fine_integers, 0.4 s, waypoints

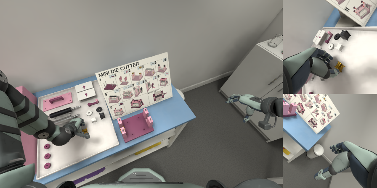R 389 -412 240, 2 -1 -100, 94 34 1, 81, tips 13 -10 103, 18 89 104, 4 90 105, -10 90 102. L 383 318 52, -1 1 -100, -98 -19 1, 34, tips 13 -17 104, 18 -63 105, 3 -64 105, -11 -63 102. Base. Head 0 55. Camera 126 -2 741, 58 0 -82, -1 -100 0
38877,-41246,23985,17927,25563,58,8060,1300,-1016,10295,1784,8935,10414,369,8957,10517,-1017,8976,10229,38256,31779,5188,24213,-20002,-157,3426,1276,-1671,10441,1753,-6346,10539,334,-6366,10525,-1058,-6320,10209,0,0,0,-65,9543

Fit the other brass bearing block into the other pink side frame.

38899,-41208,23993,17927,25563,50,8060,1304,-1032,10291,1776,8866,10405,376,9010,10451,-1010,8973,10232,38353,31836,5212,16613,-26780,-47,3479,1276,-1571,10441,1755,-6280,10546,329,-6258,10531,-1056,-6327,10205,-1,3,2,-64,9543
